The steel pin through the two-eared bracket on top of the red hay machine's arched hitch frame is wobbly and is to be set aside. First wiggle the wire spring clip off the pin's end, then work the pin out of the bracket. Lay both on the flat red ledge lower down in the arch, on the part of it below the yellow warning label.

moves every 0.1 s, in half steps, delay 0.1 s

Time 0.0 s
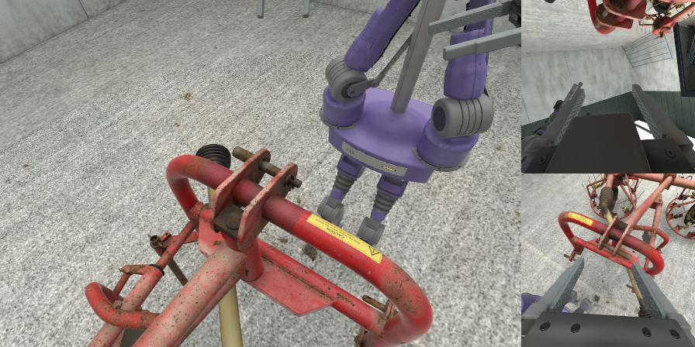C552 R507569402489573433402503519080e595573463 L565564362405529509488489401080e624577453

hold
R499508496503496505500 L493508496498502498500
R496522491506490511494 L484518491499506494495
R493536484509484518500 L473530484498508489500
R489546482511480525490 L465540481498510487492
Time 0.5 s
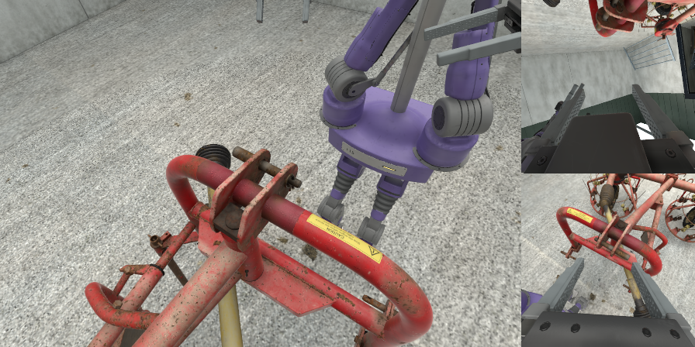C552 R506573400488575435401495512074e596573467 L562568360406533512484489402075e629575450

R488550479513476527500 L460546478497514485500
R488550479513476527497 L458550477497514483497
R488550479513476527500 L456550475496514481500
R488550479514476529496 L456550475495514483496
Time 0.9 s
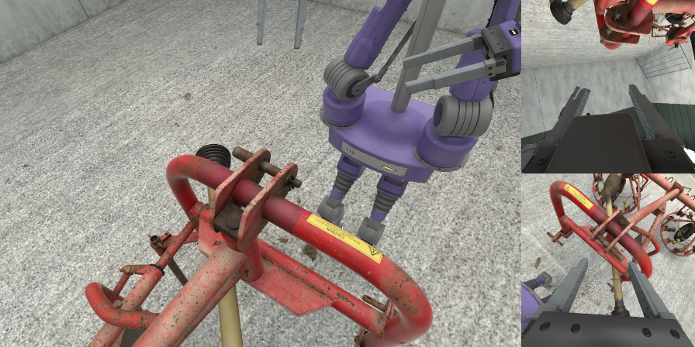C552 R504582396484577439403477496067e596574473 L554577356412543520474490404069e634571442

R488550479514476529500 L457550473497514483500
R488550479513478527497 L456552475497514483497
R486550479513478527500 L456550475495514483500
R486550479513476527496 L456550475495514483497
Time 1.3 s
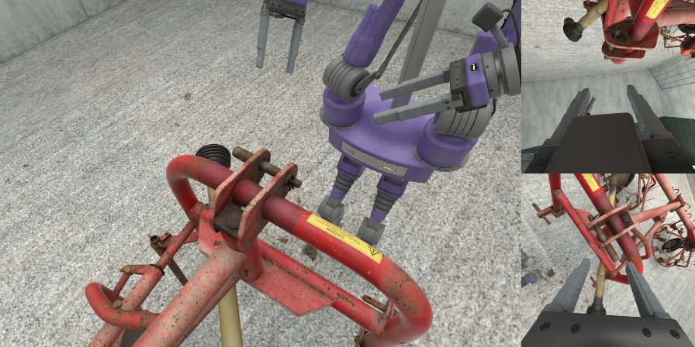C552 R501595391477579444414457474060e593575484 L543589350422555528461491408062e635567425

R488550479515476528500 L457550473497514483500
R488550477515478528496 L457550473497514483496
R488550477513478527500 L458550475496514481500
R486548479513476527497 L458552477496514481497
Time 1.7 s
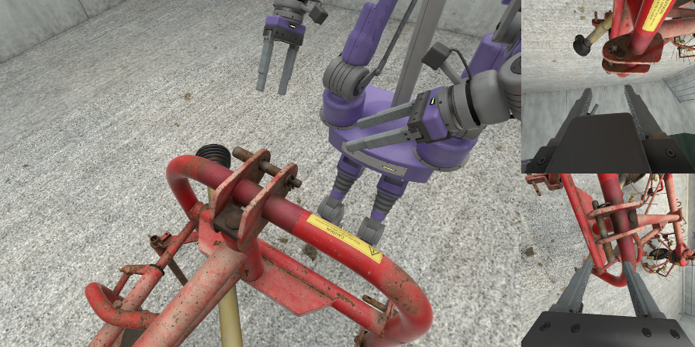C552 R499604386471580447428445457052e590575488 L535599345431564534451495413055e631566414

R484548478513476527500 L457552483495514483500
R484548476513476527500 L457554489497516483500
R482554470512482523500 L458556498498512487500
R475568462507488514500 L456556503
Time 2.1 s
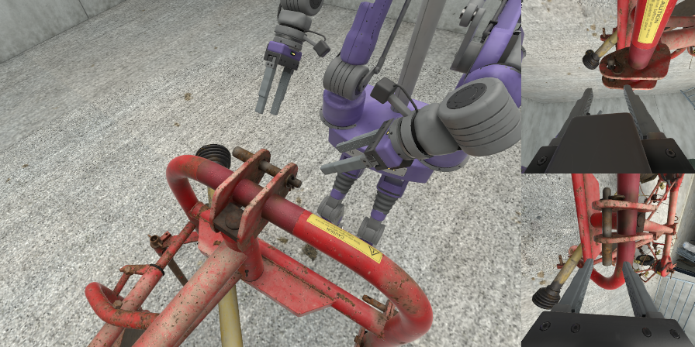C552 R495617380463578449451437439049e584574491 L525612342446574540441500419052e622567399

R468576455 L459552510498500498500
R465578452502498502500 L464548515
R470566457 L470540516
R478548469 L476530516
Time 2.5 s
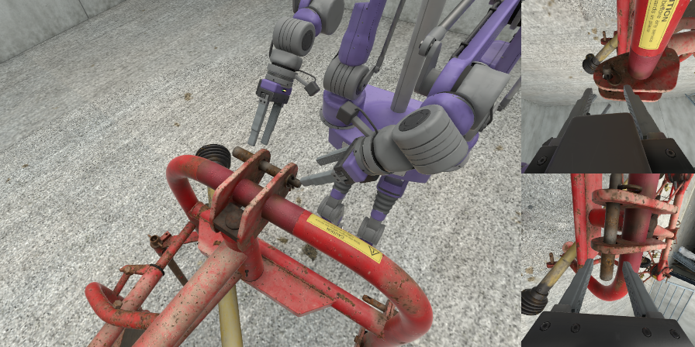C552 R488632371462578449455437437049e576569483 L516622344446575540441500419052e620568397

R486532481 L487516512
R489524485 L497506505
R492516490
hold
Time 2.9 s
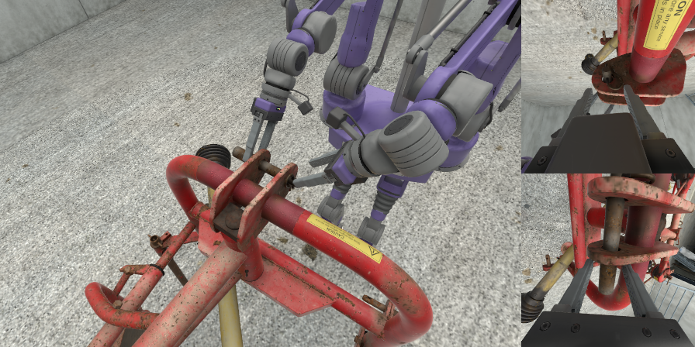C552 R485638367462578449454437437049e573568479 L515624346446574540441500419052e619568397

hold
hold
L500500500
R500500500500500500460
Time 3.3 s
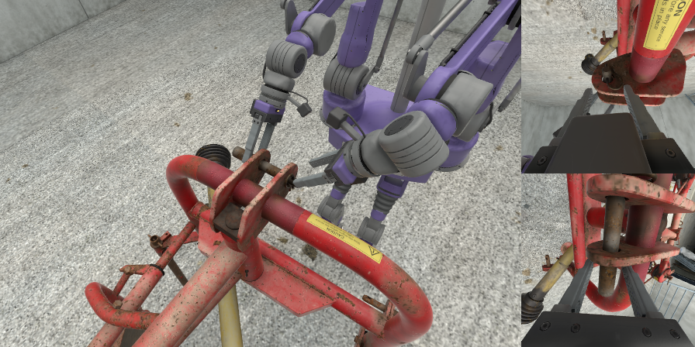C552 R485638367463578449454437437049e572568478 L515624346446574540441500419052e619568397

R500500498500500500460
R500500500500500500460
R500500500500500500469
hold
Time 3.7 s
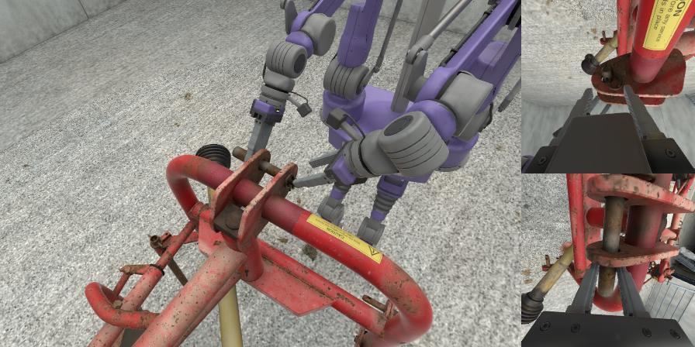C552 R485638367462578449454437437029e572568478 L515624346446574540441500419052e619568397

R500500500493500503500
R500500500483500511500
R500500500476500518500
R500500500471500521500
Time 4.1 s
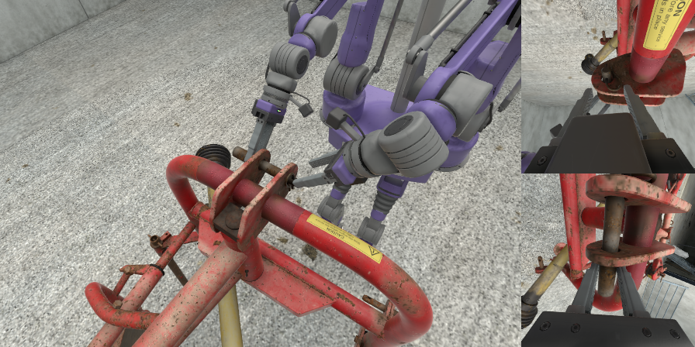C552 R485638367457569441460427445029e575569481 L515624346446574540441500419052e619568397

R498500498471500523500
R498500498469500522500
R498500498471500521500
R498500498476500518500
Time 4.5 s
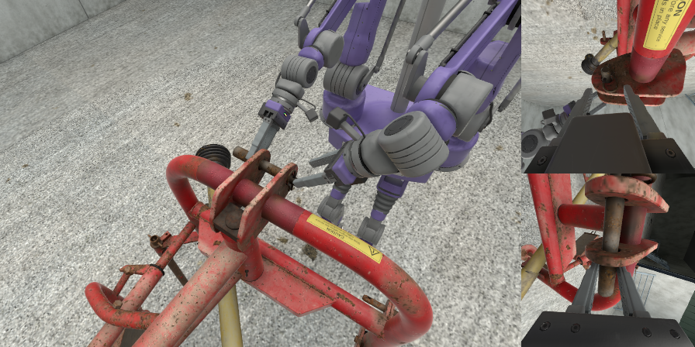C552 R485638367448546428473411463029e579570485 L515624346446574540441500419052e619568397

R498500498483500513500 L493508505
R498500500488500510500 L484520509
R498500500493500505500 L479528514
L479530514500500500497
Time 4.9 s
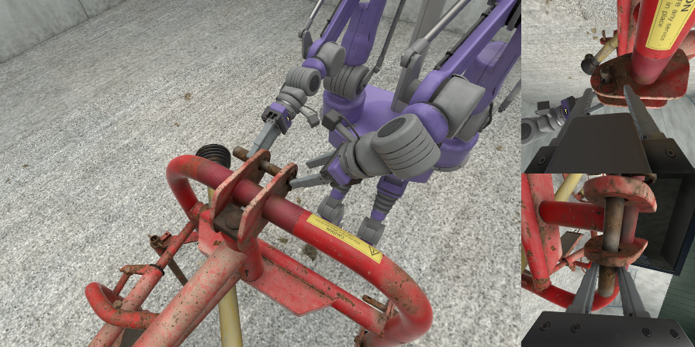C552 R485637367445534424480406472029e578570484 L512628347446574540441500419052e618568396

L481526514
L483522511
L489514506
hold
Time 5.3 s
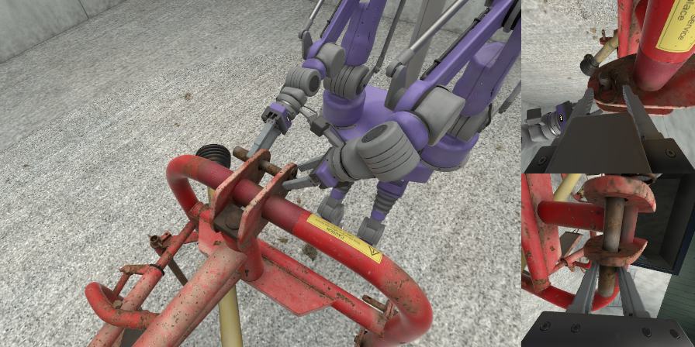C552 R485637367445534424480406472029e578570484 L509632350446574540441500419049e617568395

hold
L502500500500500502497
hold
L502502502500500500500
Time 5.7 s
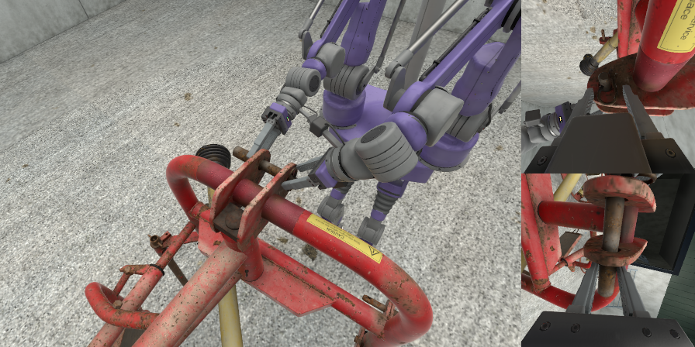C552 R485637367445534424480406472029e578570484 L509633350446574539441499419046e617568395

hold
L500500502500500500460
L500500500500500500460
L500500500500500500467
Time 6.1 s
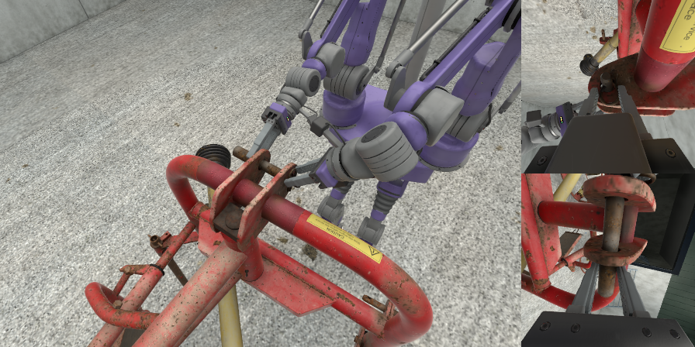C552 R485637367445535424479406472029e578570484 L509633350446574539441500419032e618568396

hold
L500500500503500496500
L500498498507500493500
L500498500505500497500
L504496503493500507500
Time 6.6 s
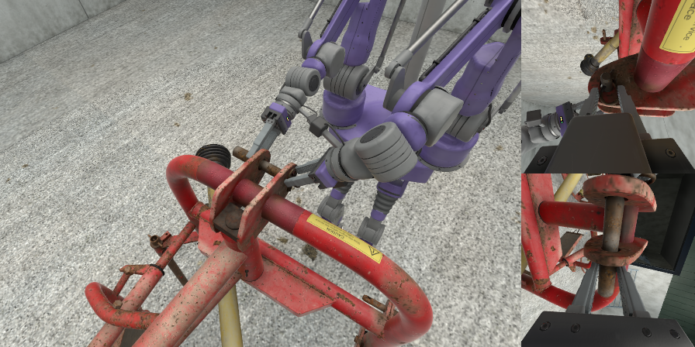C552 R485638366445535424479406472029e578570484 L509633350447574541441503419032e617568395

L504494503
L504494503505502497500
L502494502509502494500
L503492505499502504500
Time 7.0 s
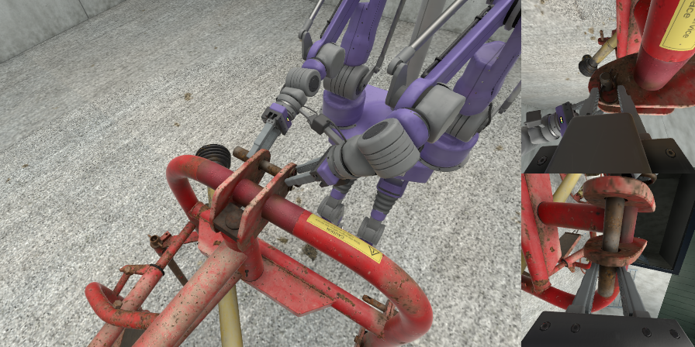C552 R485638366445535424479406472029e578570484 L509632350446575539441501419031e618568396

L505490507493502507500
L505488507500502502500
L505486505504502499500
L507484507
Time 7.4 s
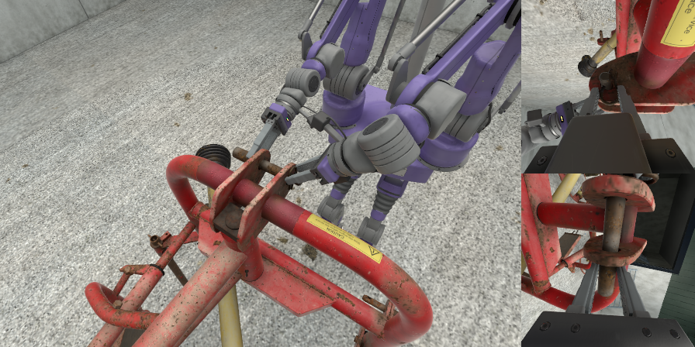C552 R485638366445534424479406474029e578570484 L509631351445575537442498419031e619568397

L509480508504504501500
L509478508
L507482507
L506480509
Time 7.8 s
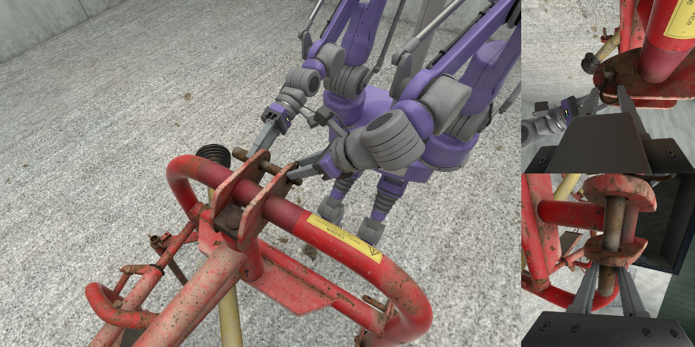C552 R485638366444535424480406472029e578570484 L511628352446574540441500420031e620567398

L508478510
L511476508
L517478506
L524484501
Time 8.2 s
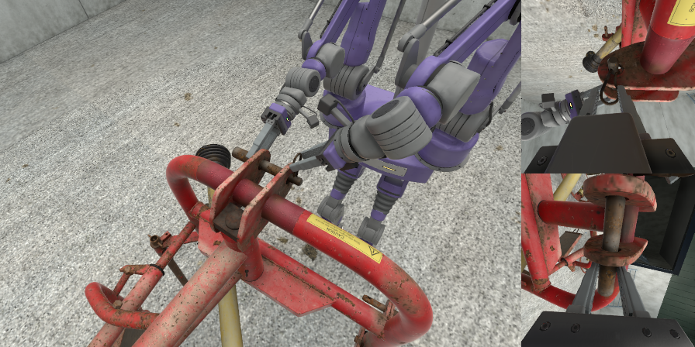C552 R485638366444534424480406472029e578570484 L513623354446574540441500420031e623567401

L529490498
L529496496
L521498496
L509500498
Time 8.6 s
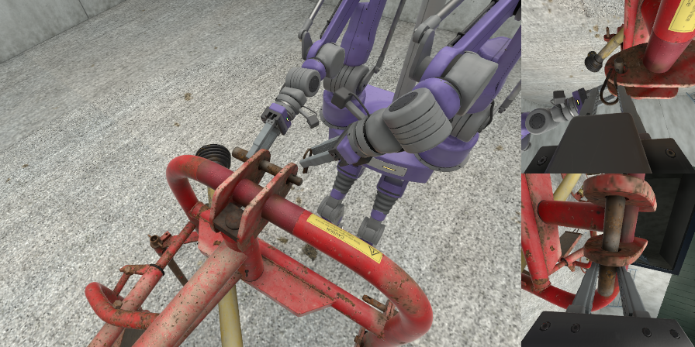C552 R485638366444534424480406472029e578570484 L518621354446574540441500420031e625566403

hold
L500500500
hold
R495500503500500498500 L506510499493506505500
